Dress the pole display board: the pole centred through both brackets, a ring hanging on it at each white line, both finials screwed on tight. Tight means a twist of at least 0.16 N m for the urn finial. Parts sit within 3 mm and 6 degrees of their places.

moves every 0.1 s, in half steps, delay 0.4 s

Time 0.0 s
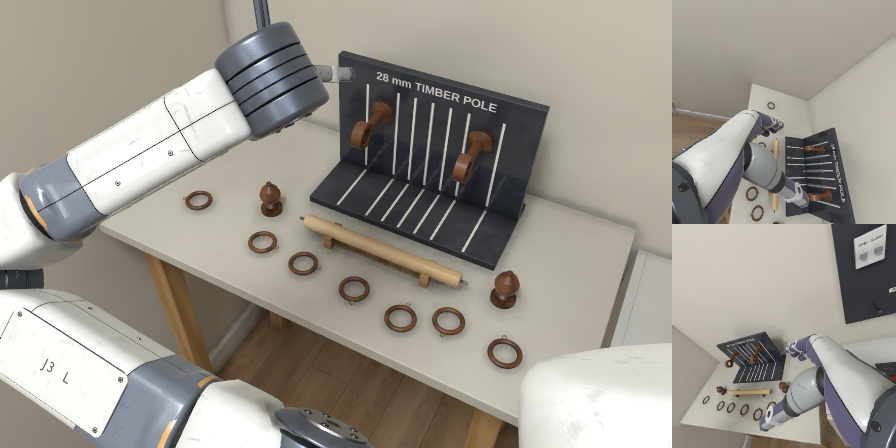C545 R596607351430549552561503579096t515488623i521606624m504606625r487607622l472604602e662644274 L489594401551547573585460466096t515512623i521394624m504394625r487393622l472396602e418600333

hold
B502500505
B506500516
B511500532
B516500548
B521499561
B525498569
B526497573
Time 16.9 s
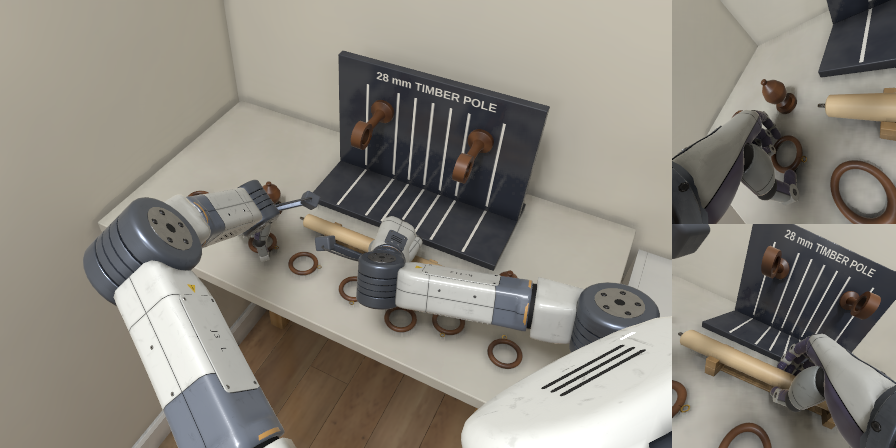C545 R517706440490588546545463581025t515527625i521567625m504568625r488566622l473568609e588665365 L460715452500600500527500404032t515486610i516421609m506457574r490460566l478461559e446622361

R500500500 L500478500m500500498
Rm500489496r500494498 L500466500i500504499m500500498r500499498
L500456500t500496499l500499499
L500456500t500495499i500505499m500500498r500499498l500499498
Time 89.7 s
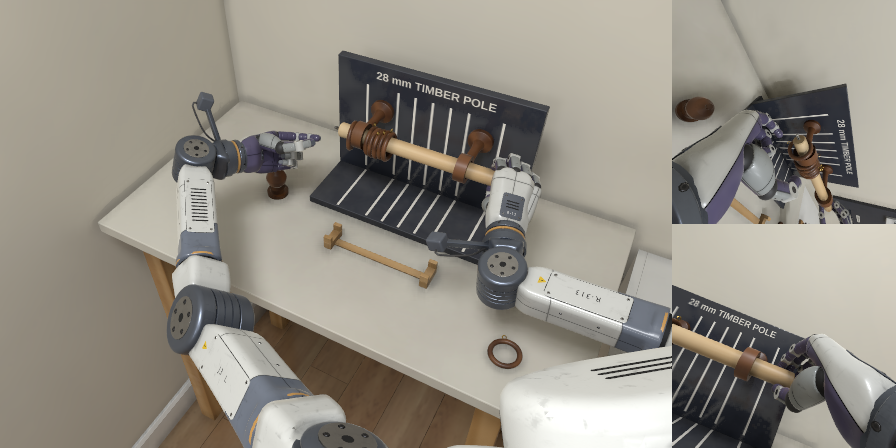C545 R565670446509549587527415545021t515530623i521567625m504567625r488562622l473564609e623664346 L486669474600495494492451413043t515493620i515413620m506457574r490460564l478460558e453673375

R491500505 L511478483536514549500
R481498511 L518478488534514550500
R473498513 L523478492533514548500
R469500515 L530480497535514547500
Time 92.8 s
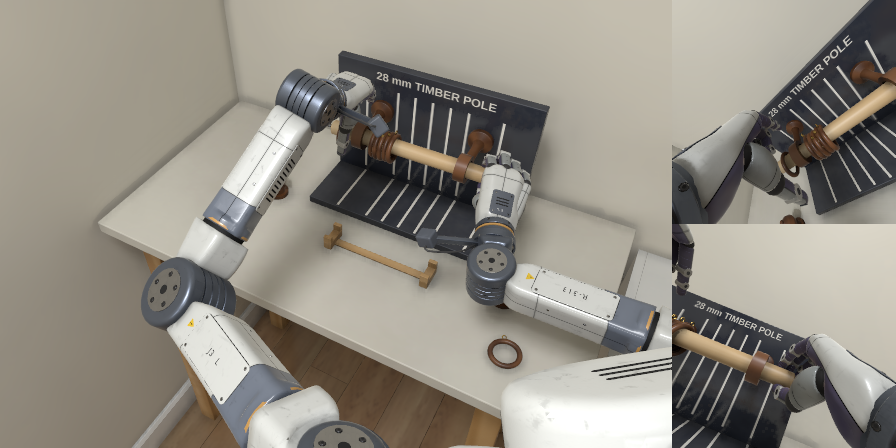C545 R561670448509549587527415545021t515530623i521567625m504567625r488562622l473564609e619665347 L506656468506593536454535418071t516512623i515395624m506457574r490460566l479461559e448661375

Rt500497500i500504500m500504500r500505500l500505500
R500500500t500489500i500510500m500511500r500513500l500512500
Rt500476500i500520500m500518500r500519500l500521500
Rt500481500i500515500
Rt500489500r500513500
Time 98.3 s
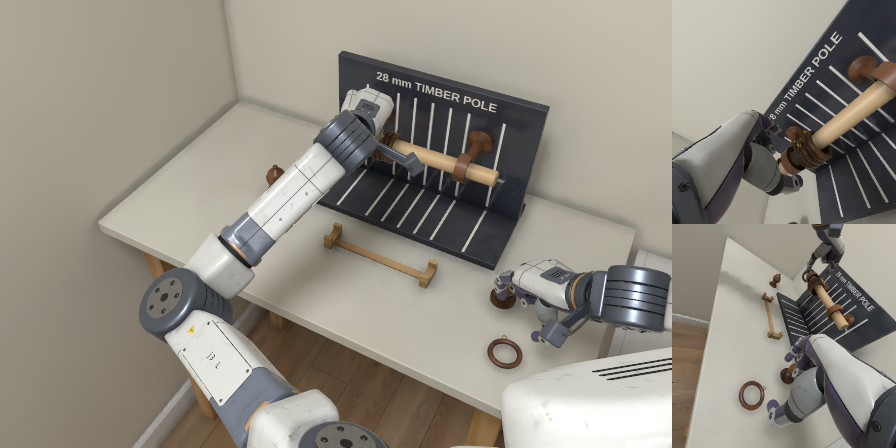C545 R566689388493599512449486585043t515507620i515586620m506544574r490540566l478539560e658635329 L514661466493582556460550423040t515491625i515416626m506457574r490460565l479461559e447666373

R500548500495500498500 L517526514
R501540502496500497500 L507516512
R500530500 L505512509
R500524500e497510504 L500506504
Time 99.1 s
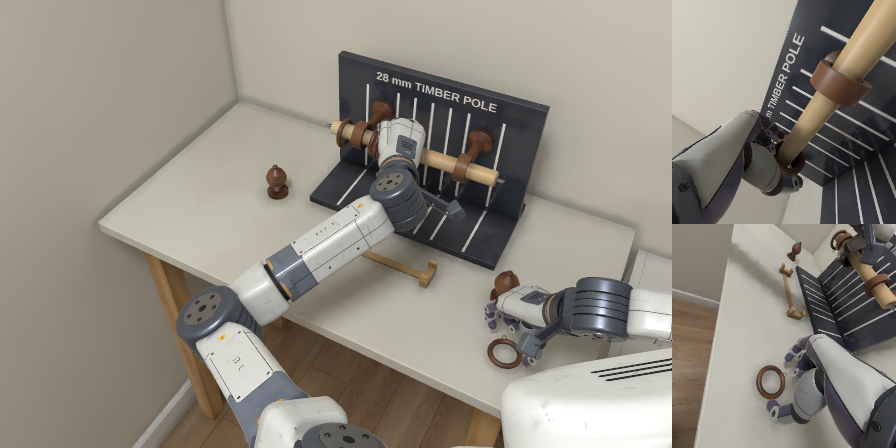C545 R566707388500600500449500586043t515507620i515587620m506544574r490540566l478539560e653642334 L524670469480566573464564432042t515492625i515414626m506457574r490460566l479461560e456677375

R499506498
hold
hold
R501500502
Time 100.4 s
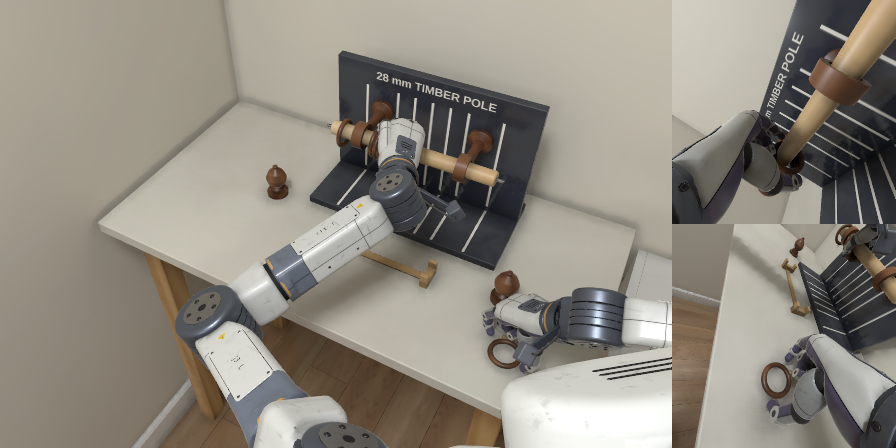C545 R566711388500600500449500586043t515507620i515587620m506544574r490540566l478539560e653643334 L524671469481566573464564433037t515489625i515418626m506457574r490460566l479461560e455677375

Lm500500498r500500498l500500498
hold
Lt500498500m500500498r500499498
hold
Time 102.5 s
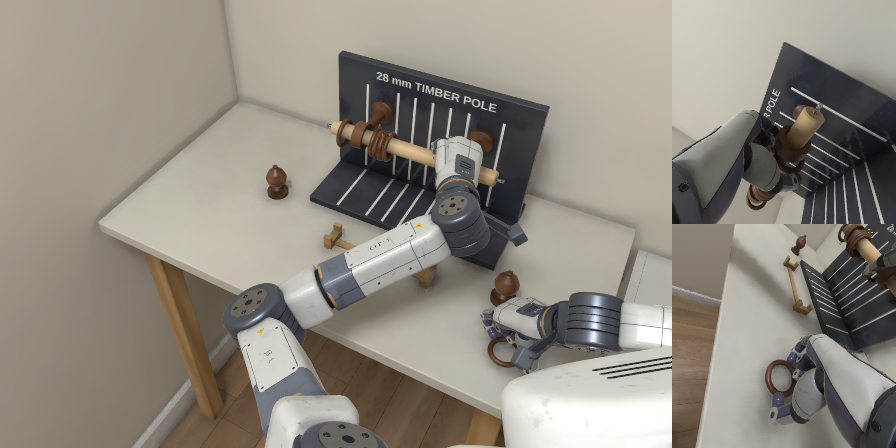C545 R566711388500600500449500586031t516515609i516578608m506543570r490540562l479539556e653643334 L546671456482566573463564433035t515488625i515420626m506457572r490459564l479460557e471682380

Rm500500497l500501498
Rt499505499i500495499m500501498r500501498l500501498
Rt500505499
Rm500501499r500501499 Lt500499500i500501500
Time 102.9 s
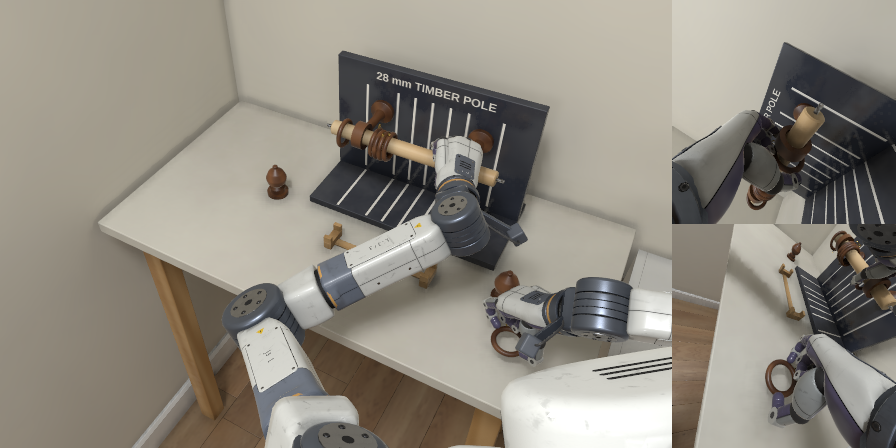C545 R566706388500600500449500586031t516515608i516578608m506543566r490541559l478541554e653641334 L546671456482566573463564433035t515488625i515420626m506457572r490459564l479460557e471682380

Lt500501500i500499500
Lt500504500i500496500
Lt500505500i500495500
Lt500503500i500495500
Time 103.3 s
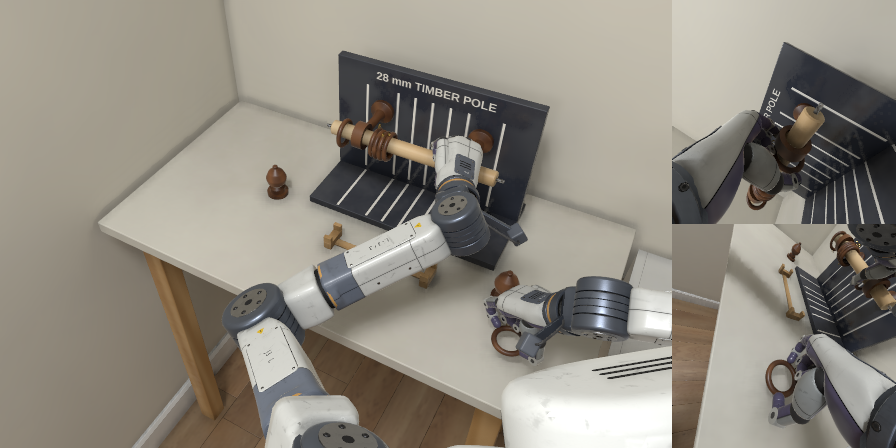C545 R566706388500600500449500586031t516515608i516578608m506544564r490542557l478542551e653641334 L546671456482566573463564433035t515488625i515420626m506457572r490459564l479460557e471682380

Lm500500501r500500501l500500501
Lm500500502r500500502
L500498500l500500502
L497492495r500501501l500501501
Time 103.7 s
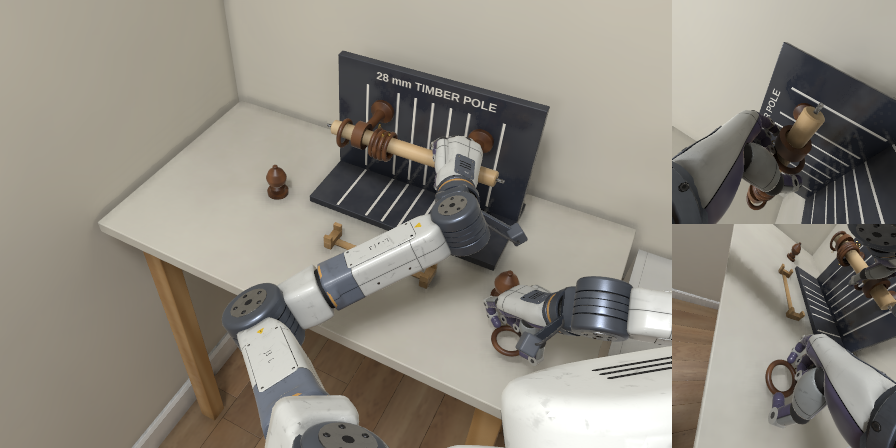C545 R566706388500600500449500586031t516515608i516578608m506544563r490542557l478542551e653641334 L546671456482566573463564433042t515493625i515415626m506457572r490459564l479460557e471682380

L492484490m500500501r500501501
L480474488497500504500
L464466493493498508500
L436472522484496520500
L414486555474492531500
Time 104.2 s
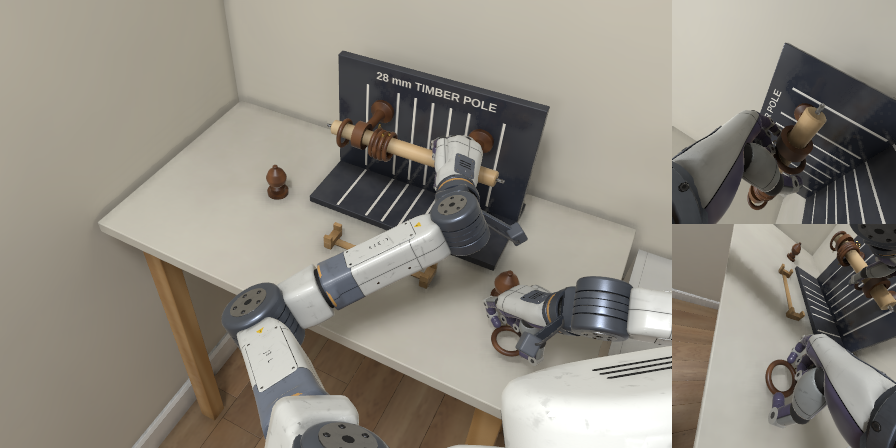C545 R566706388500600500449500586031t516515608i516578608m506544563r490542557l478542551e653641334 L546669455482566573463564433042t515493625i515414626m506457574r490460566l479461559e470681380

R500500500 L401498578469492535500e479444512
L411506575470492533500e488452511
L446520551481496520500
L482530529491498509500
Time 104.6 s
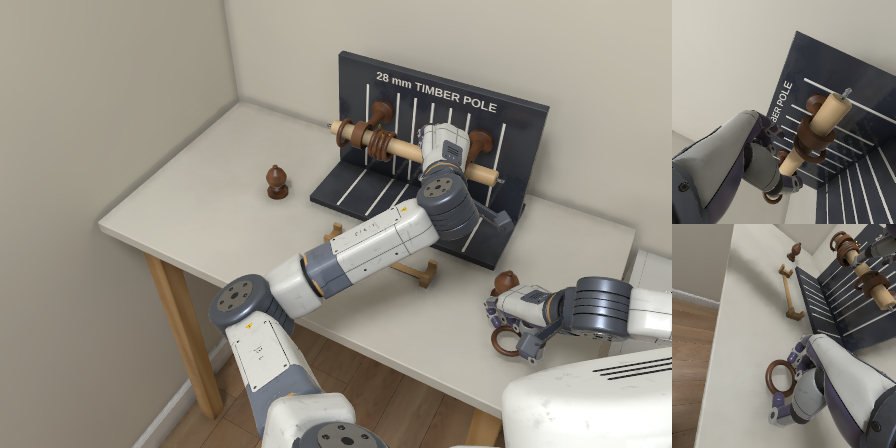C545 R566706388500600500449500586031t516515608i516578608m506544563r490542557l478542551e653641334 L537664457474568568458556428042t515493625i515414626m506457574r490460566l479461559e467677380

L504534511
L506522506
L502510503
hold
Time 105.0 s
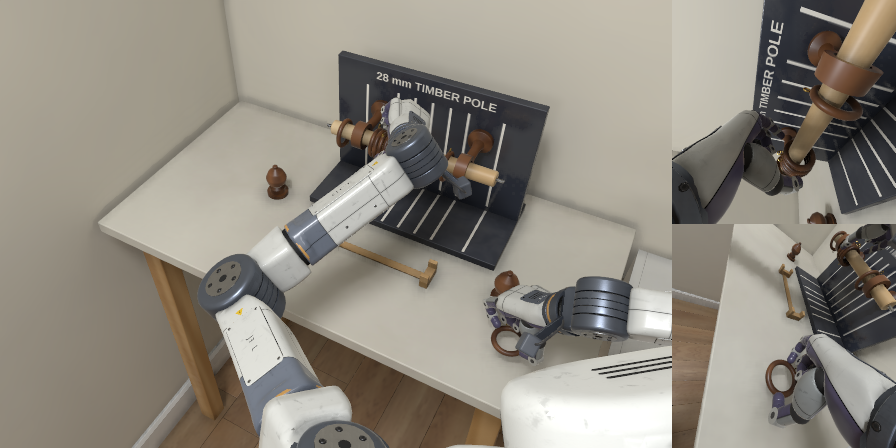C545 R566706388500600500449500586031t516515608i516578608m506544563r490542557l478542551e653641334 L521667469458573555454534418042t515493625i515414626m506457574r490460566l479461559e464669382

hold
hold
R499492503498506508500 L502500499500498500500t500492500i500504500
R496482505495512516500 L502502499500496500500
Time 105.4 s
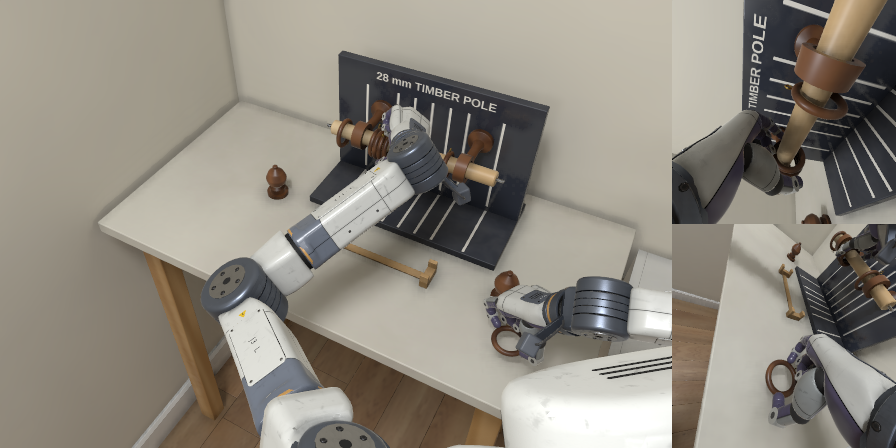C545 R566706388500600500449500586031t516515608i516578608m506544563r490542557l478542551e653641334 L522671471458572554453534418042t515493625i515414626m506457574r490460566l479461559e465670382

R493466508490520528500 L502500499500496500500t500498500
R491456512487528539500 L502500499t500498500i500504500
R492450518485534547500e524520482 Li500504500
R492450523485538552500e526526481 Lt500500499i500501500m500500499r500500499
R496454530485538552500e523528480 Ll500500499
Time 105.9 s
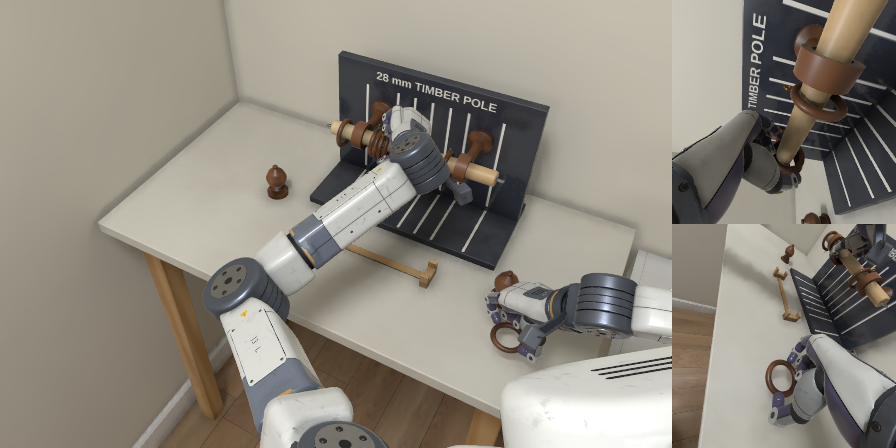C545 R565703389493600498453498588031t516515608i516578608m506544563r490542557l478542551e654641333 L522671470457572554455534418035t515487625i515417626m506457574r490460566l479461559e466671382

R500460532485536552500 Lt500498500i500502500m500500498r500499498
R504460541485536552500
R508468544483538553500 Ll500499499
R511472549483538553500 Lm500500499
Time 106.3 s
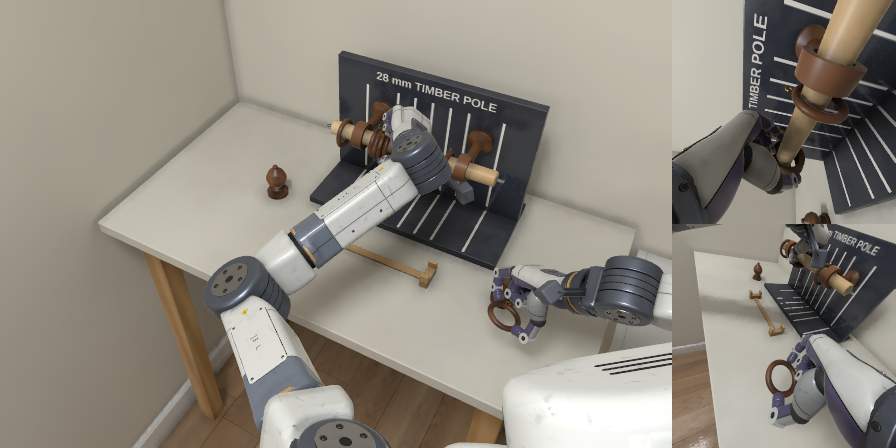C545 R562692393457590495480496598031t516515608i516578608m506544563r490542557l478542551e660647329 L522671470456572554455534417035t515488624i515419626m506457573r491460565l479461559e466671383

R513476552485536552500
R514478554485536552500
R514478554485538552500
R514478554485538552500
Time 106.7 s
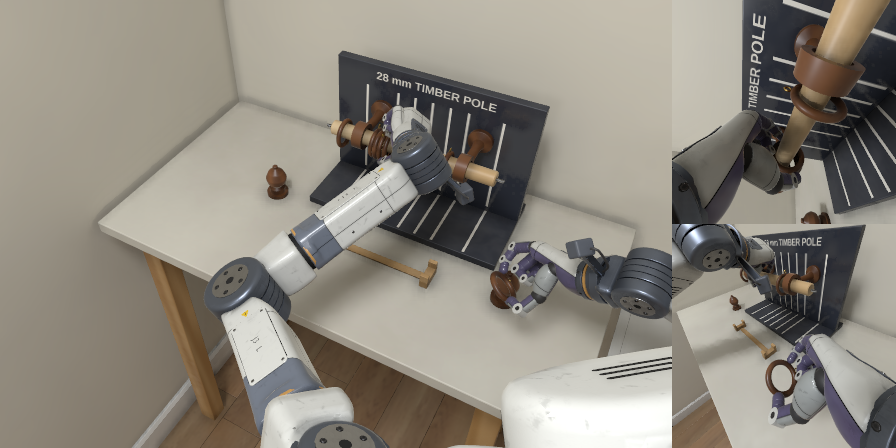C545 R562684402427568501506504600031t516515608i516578608m506544563r490542557l478542551e662656326 L522671470457572554455534417034t515487625i515419626m506457572r491459564l478460558e466671383

R511478553485538552500e479558500
R509478554485538552500
R509476557485538552500
R513478568484536550500
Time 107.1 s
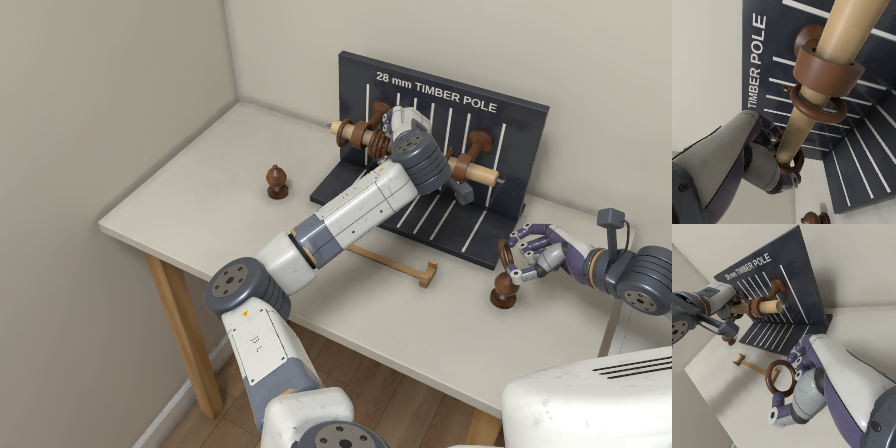C545 R564679412411544514524517596031t516515608i516578608m506544563r490542557l478542551e661664325 L522671470456572554455534417034t515487625i515419626m506457571r491459564l478460557e466671383

R517480580487534546500
R516488583491524533500e451516527
R517496575495512516500
R513496557500504504500
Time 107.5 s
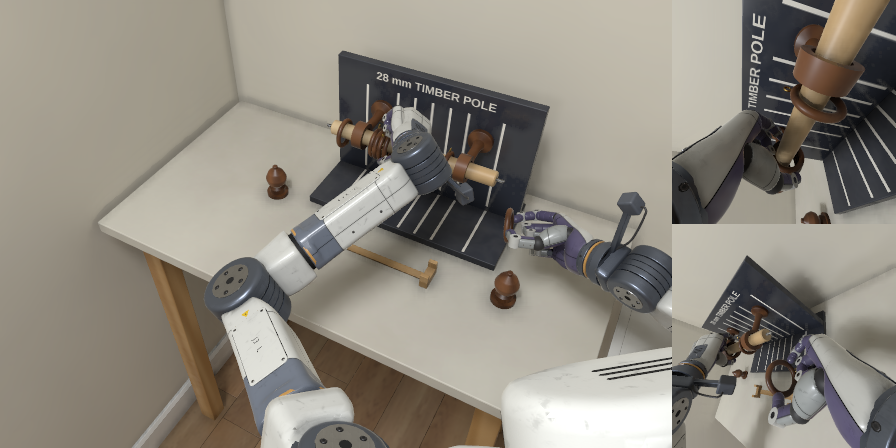C545 R567673426408510537538541583031t516515608i516578608m506544563r490542557l478542551e653678326 L522671470456572554455534417034t515487625i515419626m506457571r491459564l478460557e466671383

R511498537
R505500518
hold
L500498500
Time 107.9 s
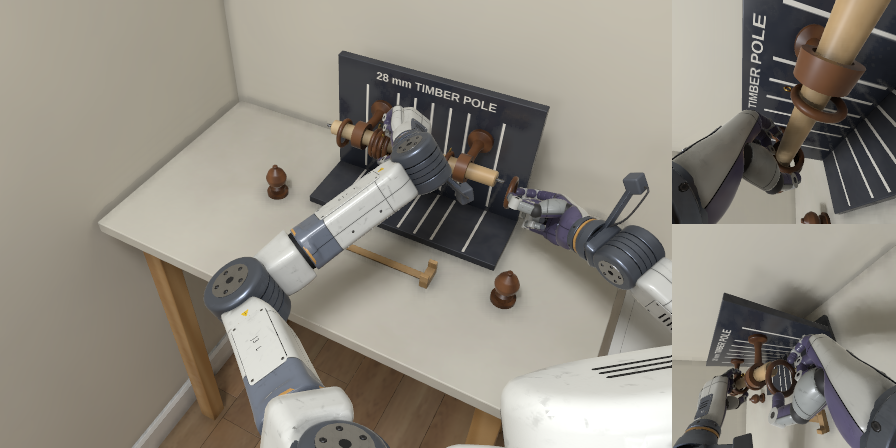C545 R570671441412498547540550577031t516515608i516578608m506544563r490542557l478542551e646679331 L522671470456572554455534417034t515487625i515419626m506457571r491459564l478460557e466670383

hold
hold
R495500503
R490500506
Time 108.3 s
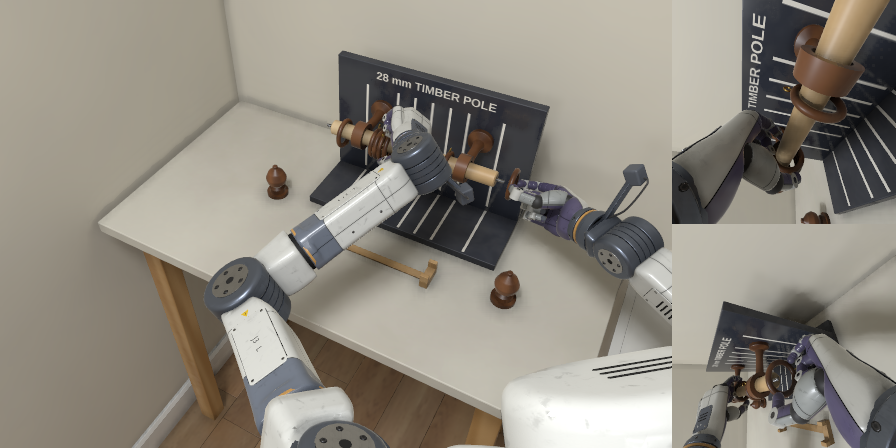C545 R571671443412498547540550577031t516515608i516578608m506544563r490542557l478542551e645678332 L522671470456572554455534417034t515487625i515419626m506457571r491459564l478460557e466671383

R479500512
R474502515
R468502516
R469500517
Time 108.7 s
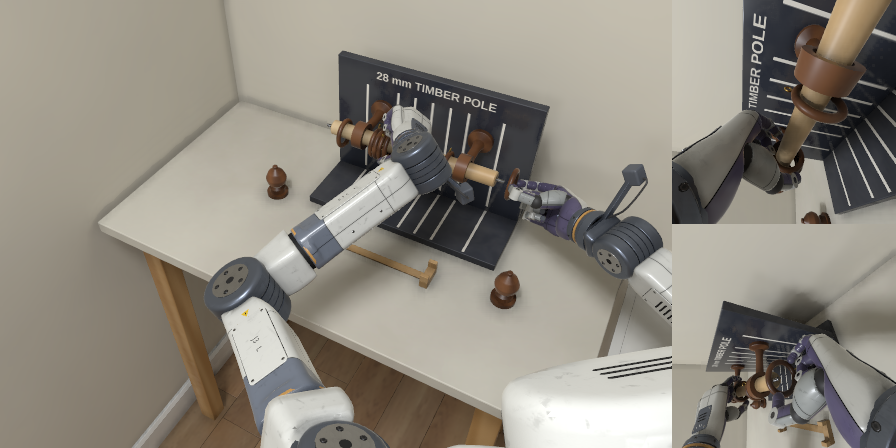C545 R570671444412498547540550577031t516515608i516578608m506544563r490542557l478542551e644678333 L522671470456572554455534417034t515487625i515419626m506457571r491459564l478460557e466670383

R469500517
R470500516
R476504514e477494513
R484506509e486496508
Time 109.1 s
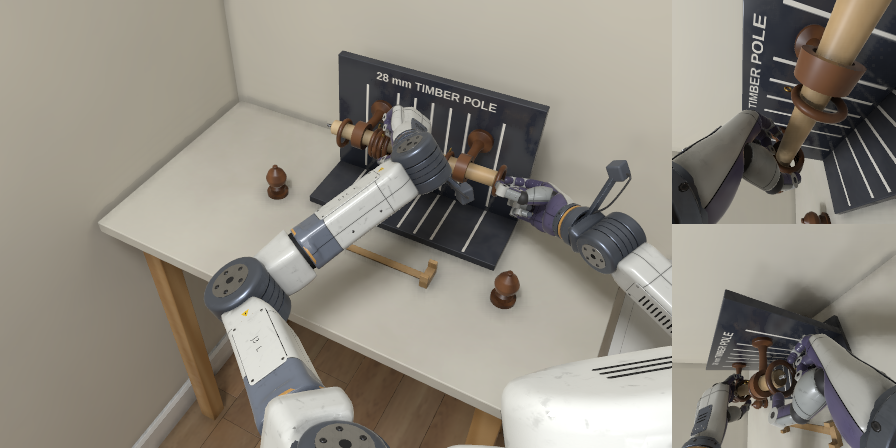C545 R564671447412498547540550577031t516515608i516578608m506544563r490542557l478542551e639678336 L522671470456572554455534417034t515487625i515419626m506457571r491459564l478460557e466670383

R493508504e495500503
R498506501
hold
hold
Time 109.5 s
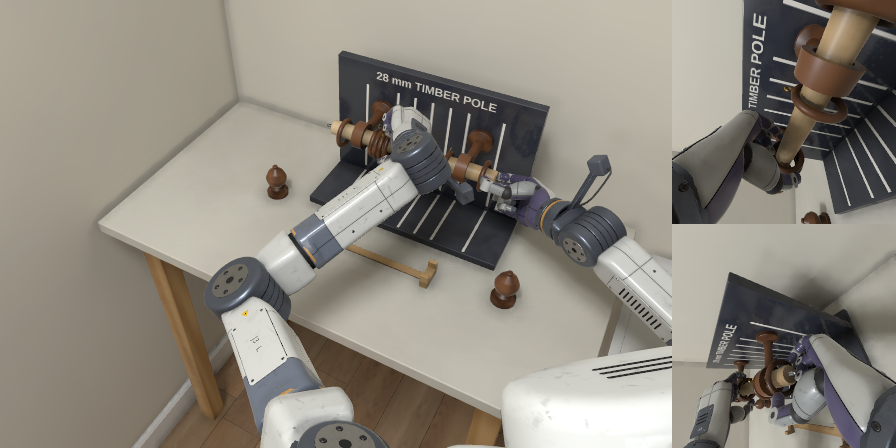C545 R560671449412498547540550577031t516515608i516578608m506544563r490542557l478542551e635677338 L522671470456572554455534417034t515487625i515419626m506457571r491459564l478460557e466670383

hold
R502500499t500502499i501498499
R503500498t499500500i500499500
R503500498t499498502i499502503
R504500495t499495507i499503506
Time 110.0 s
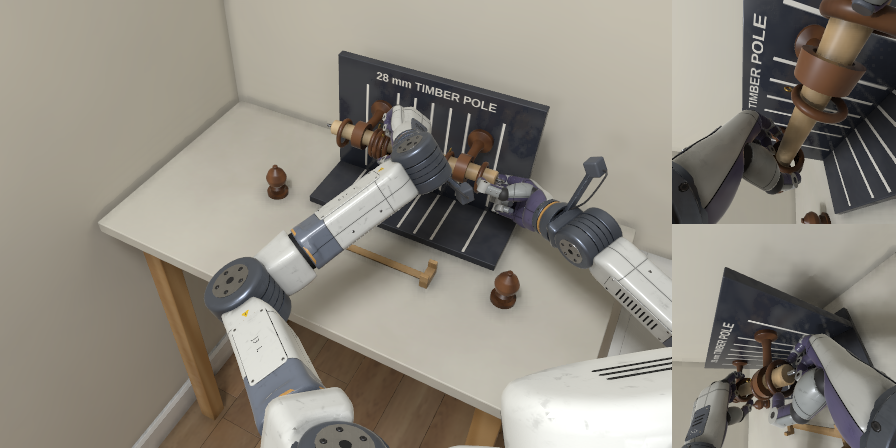C545 R559672450412498547540550577031t516515608i516578608m506544563r490542557l478542551e634677339 L522671470456572554455534417034t515487625i515419626m506457571r491459564l478460557e466671383

R510498492t500494510i500505511m500499503r500499502l500499501
R516498487i500504508m500500506r500499504l501498505
R527496478i500504505m500500506l500499503
R535494469499500498500m500500506r500497504l501498503
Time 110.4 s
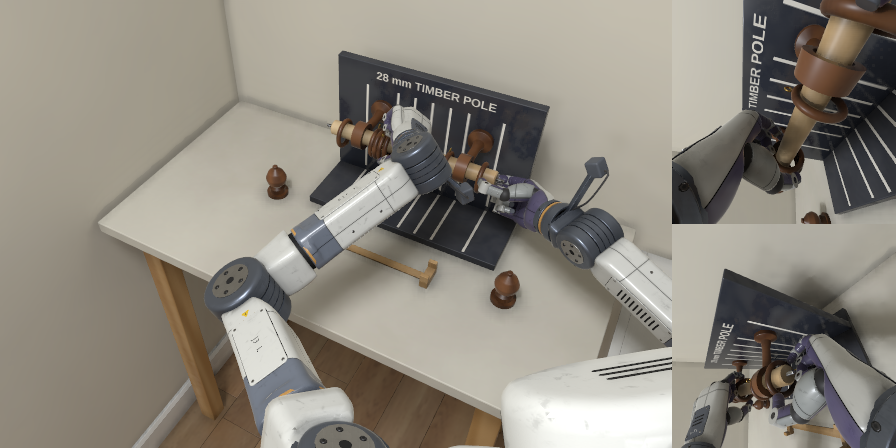C545 R560672449412498547540550577035t515513611i515580611m506544563r490542557l478542551e634677338 L522671470457572554455534417034t515487625i515419626m506457571r491459564l478460557e466671383

R538492461504494486500t500499501m500500505r500498504l501498503
R528490459510486472500e558462481
R516488459515478457500m500500502l500500502
R507488459516474450500t500499500r500501502l500500501
